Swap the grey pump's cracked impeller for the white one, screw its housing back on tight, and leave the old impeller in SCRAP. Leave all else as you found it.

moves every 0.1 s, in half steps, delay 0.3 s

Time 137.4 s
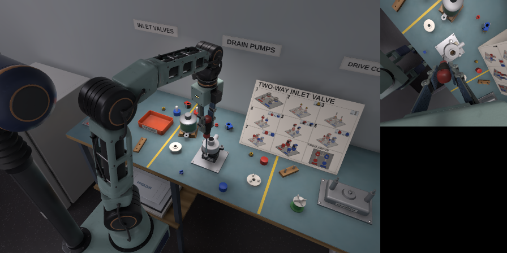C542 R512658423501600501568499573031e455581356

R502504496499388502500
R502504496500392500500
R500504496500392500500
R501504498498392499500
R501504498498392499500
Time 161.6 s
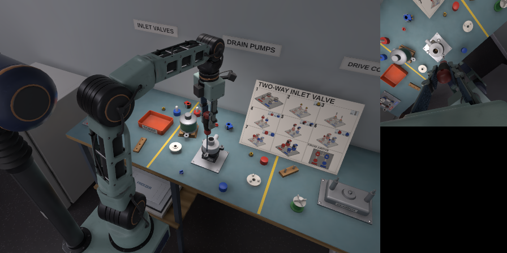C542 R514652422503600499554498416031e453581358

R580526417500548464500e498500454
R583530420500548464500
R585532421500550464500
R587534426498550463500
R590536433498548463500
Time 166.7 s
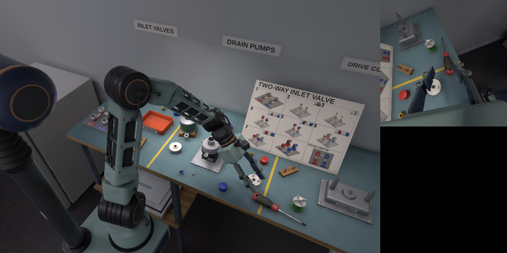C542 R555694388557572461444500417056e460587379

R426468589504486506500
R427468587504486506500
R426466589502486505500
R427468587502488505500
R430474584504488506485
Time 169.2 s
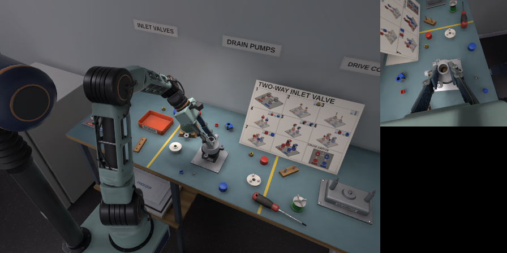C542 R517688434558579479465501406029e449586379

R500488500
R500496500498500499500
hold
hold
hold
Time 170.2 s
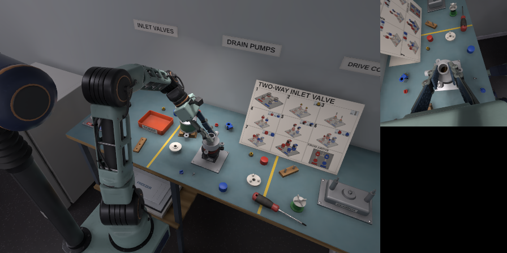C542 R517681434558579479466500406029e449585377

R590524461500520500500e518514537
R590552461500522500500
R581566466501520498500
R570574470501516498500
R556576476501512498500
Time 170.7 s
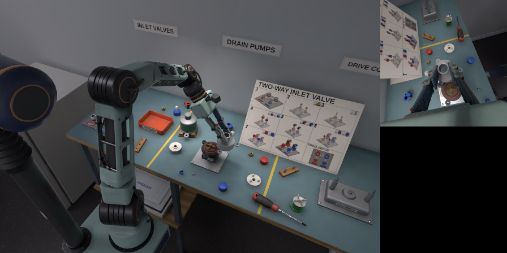C542 R534678427553579471453500412029e452586378

R534568485500508500500
R512552494
R500528500
R498510499
hold
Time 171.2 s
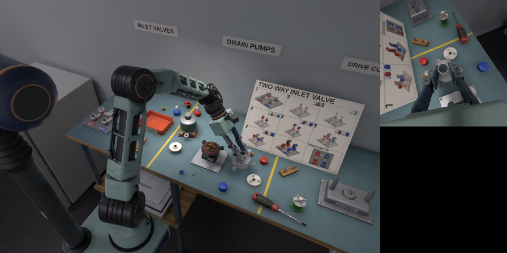C542 R548696420550579464442500418029e460593392

hold
R501514503499500497500
R500526504
R498522504
R498508499
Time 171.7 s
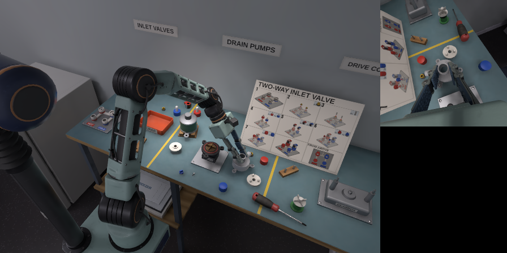C542 R548699420550579465442500418029e461594394

R498502499
R500502500
R500504500
R500504500
R500506500
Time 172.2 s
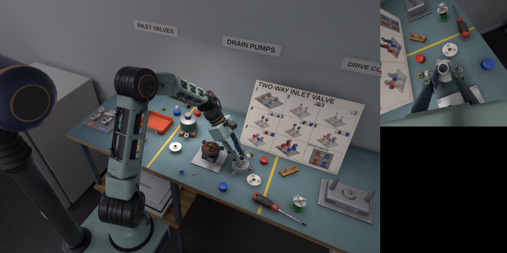C542 R548703421551578465443500418029e461596397

R500506500
R500506500
R500504500
hold
R500504500500500500525
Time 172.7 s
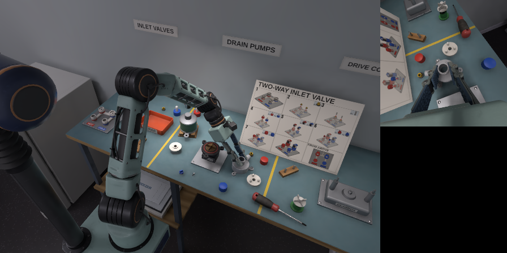C542 R548704421551578464443500418029e461597397

hold
hold
hold
hold
hold
hold
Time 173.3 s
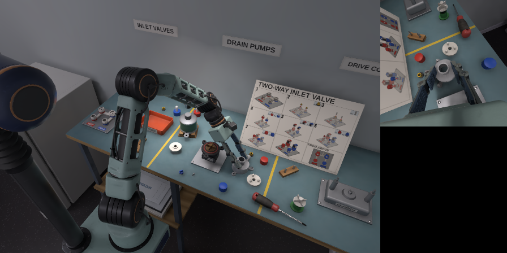C542 R548705421551578464443500418053e462597398

hold
R498476499
R495448502500500500508
R474436512500496500500
R449442522500494500500
R426448533500490500500
R416458537500490500500
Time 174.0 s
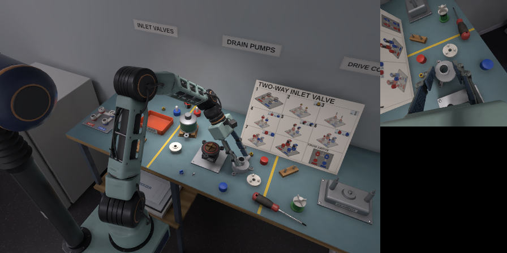C542 R548700421551578465443500418054e461595395

R416464537500490500500
R418466536499490502500
R430472530499492502500
R449482522499494502500
R476492513
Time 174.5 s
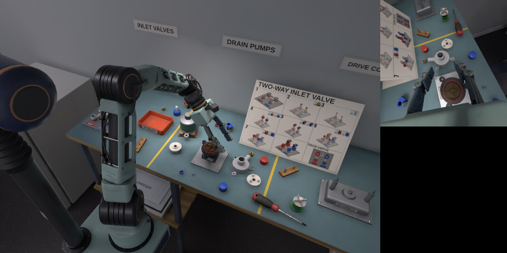C542 R529687429554579470450501413062e452588385

R494496504
hold
hold
R500520500
R498540499
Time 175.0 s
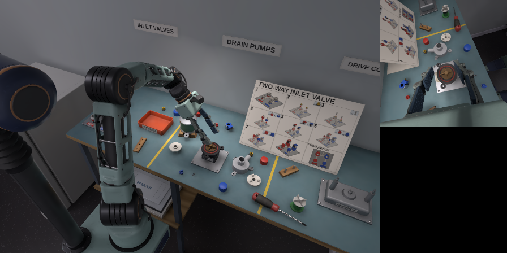C542 R518682434554579472454500411062e449587382

R500544500
R501540498
R501538498
R500532500
R500518500
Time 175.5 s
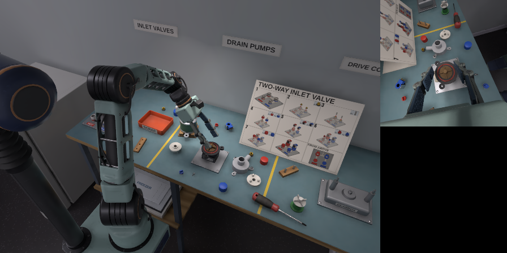C542 R517688434554579472454500411062e449588385

hold
hold
R500500500500500500460
R500500500500500500460
R500500500500500500460
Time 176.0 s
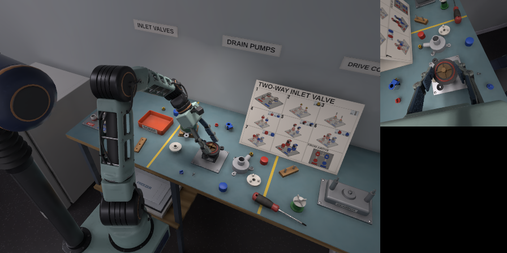C542 R518695434554579472454500411062e449590388

R500498500500500500460
R498500499500500500460
R500500500500500500490
R500500500500500500490
R500500500500500500490
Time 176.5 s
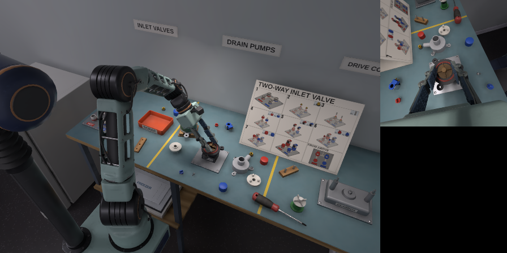C542 R518695434554579472454500411043e449590388

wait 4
R500470500
R498440504500498500500
R486426511502492501500
R471428524500482500500
R442444546498464499500
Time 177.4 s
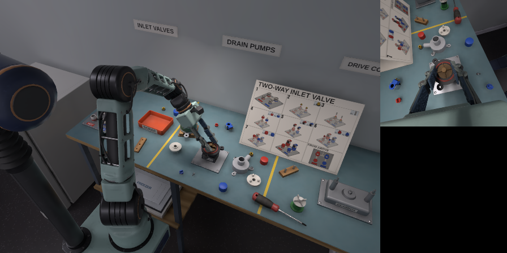C542 R518693434555579472454500411043e449589387

R419462567498448499500
R406478579500440500500
R404486580500438500500
R404496580500438500500
R401504581499438502500
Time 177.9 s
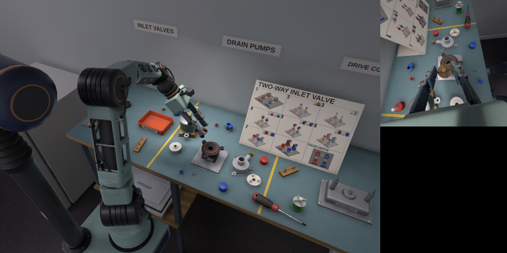C542 R506676444560579486478500402043e447585375

R404516580499440502500
R405524581501438503500
R406532579501438503500
R407538577501440503500e483506521
R411546575501444503500
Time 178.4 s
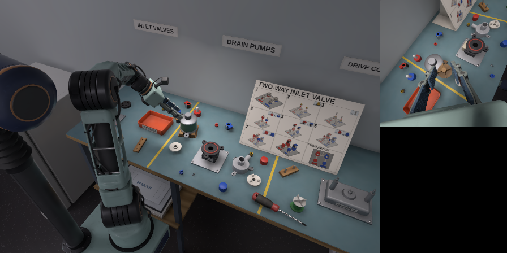C542 R480676465558579520534499406043e443584372

R418552569500446500500
R445552549500460500500
R468548529501476503500
R488530512
hold
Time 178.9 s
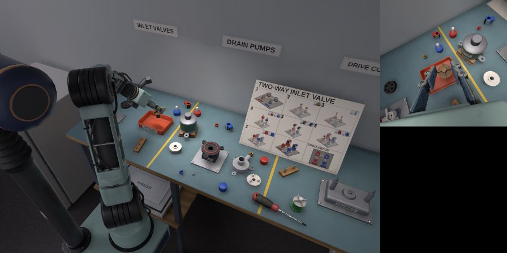C542 R456687486539579546578498437043e439586379

R500500500
R502500501500500500500
R502502501
R503514499
R503526499
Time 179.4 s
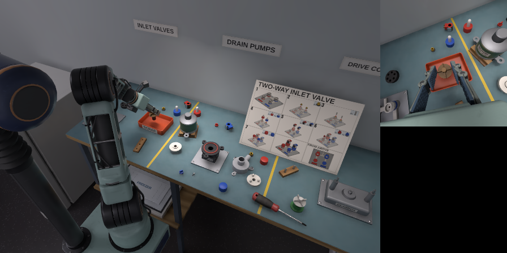C542 R451693490533580551584499446043e438588383

R502534501
R500536500
R500530500
R500520500500500500517
R500510500
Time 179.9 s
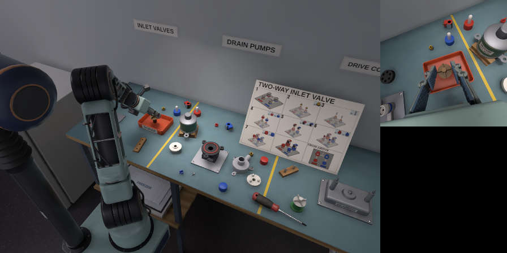C542 R452699490533580551584499446043e437589386

hold
hold
hold
hold
R500468500
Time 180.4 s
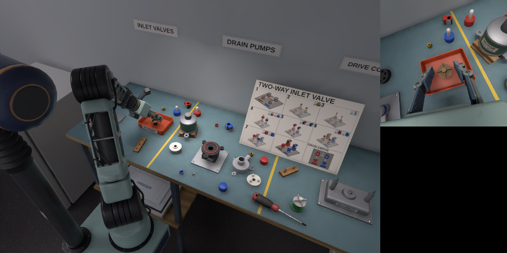C542 R452703490533580551584499446060e436590388

R500438500
R504420497
R510418494498504499503
R535430474498516499500
R560448454501530498500
R581470437501540498500
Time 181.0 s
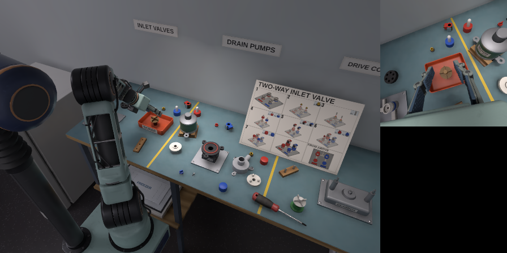C542 R452692490533580551584499446060e439587382

R592484429499546497500
R596494426499546497500
R596496426499548497500
R596498424499548497500
R596498424499548497500
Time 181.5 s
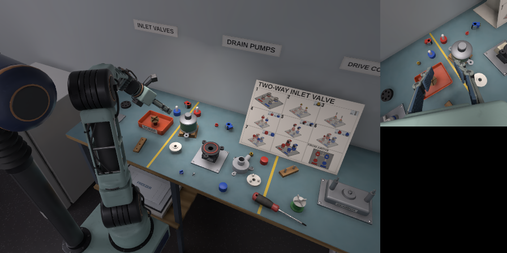C542 R468679477546579539566498425063e442584372

R596498424497546496500
R596498424497548496500
R593500427499548497500
R590502428499546497500
R595504424499546497500
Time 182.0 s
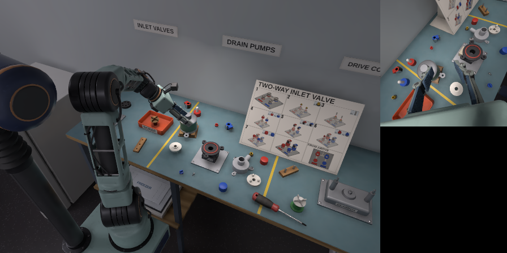C542 R494679456560579516528497404063e445583368

R595504424499546497500
R591504426499546497500
R593506427499546497500e515512538
R593508427499546497500
R591508426499546497500
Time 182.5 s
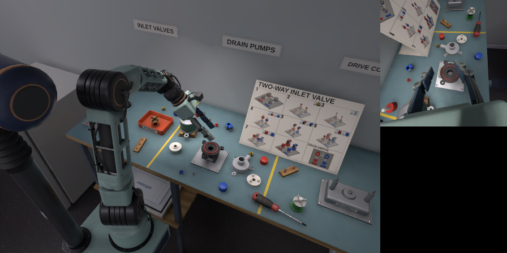C542 R519679436562578488485497401063e449583371

R591508426499546497500
R594510425500546496500
R593512427500544496500
R591512426499546497500
R590514428499546497500
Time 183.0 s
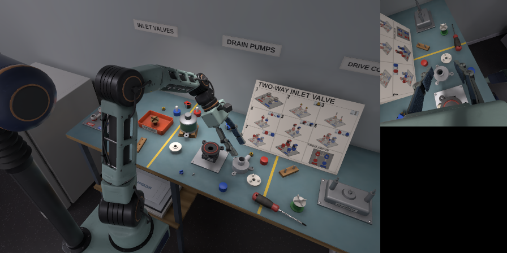C542 R544681415552577462444497417063e456588383

R593516427499546497500
R594516425500544496500
R591516426500544496500
R588518429499544497500
R586520433499542497500
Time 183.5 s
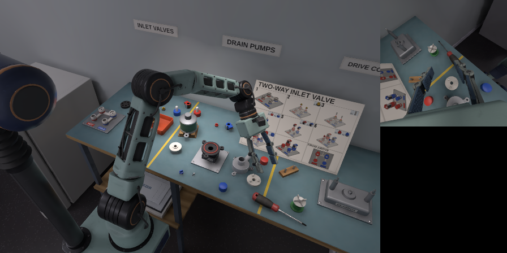C542 R569685396532575443414498448063e475599396

R574518443500534496500
R554512457500526496500
R528504478501514498500
hold
hold
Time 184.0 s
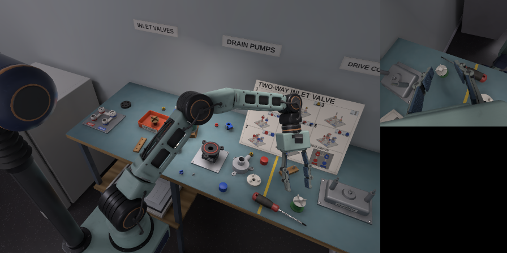C542 R592689377509575434401499486063e502620398

hold
hold
hold
R500526500
R499554497500502500500
